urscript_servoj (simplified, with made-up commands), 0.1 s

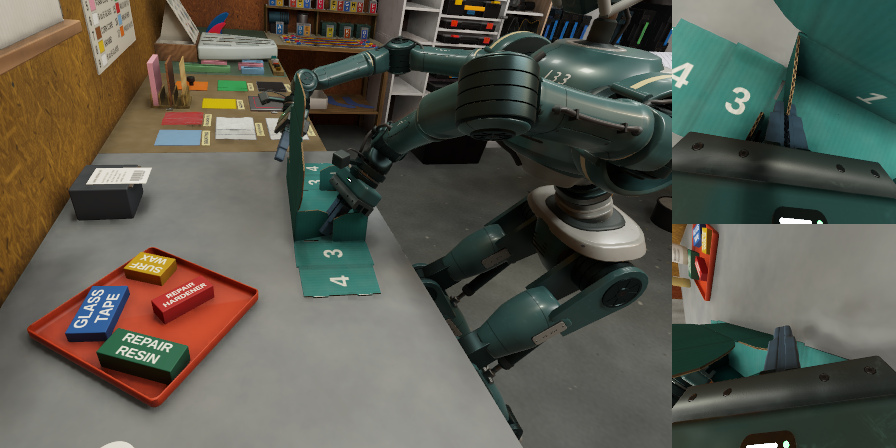R joints 86 45 -100 71 134 -47 -8, 607 -178 55, 26 68 -68, 33 -73 -60, 0. L joints 104 16 -124 106 60 -71 118, 506 90 23, 55 19 -81, 32 -95 -1, 3. Torso joints 255. Base. Camera 575 746 460, -11 -83 -54, -99 8 9
right: servoj([1.5026, 0.7793, -1.7539, 1.2458, 2.3335, -0.8152, -0.1416])
right: rq_move(255)
left: servoj([1.8233, 0.2862, -2.1663, 1.8537, 1.0448, -1.2447, 2.0657])
left: rq_move(248)
set_torso([0.255])
set_base([0.000, 0.000, 0.0000])

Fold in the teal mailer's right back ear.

right: servoj([1.5741, 0.8174, -1.8355, 1.4450, 2.2160, -0.6881, 0.0569])
right: rq_move(253)
left: servoj([1.7947, 0.2832, -2.1892, 1.8472, 0.9903, -1.2235, 2.1007])
left: rq_move(243)
set_torso([0.254])
set_base([0.000, 0.000, 0.0002])
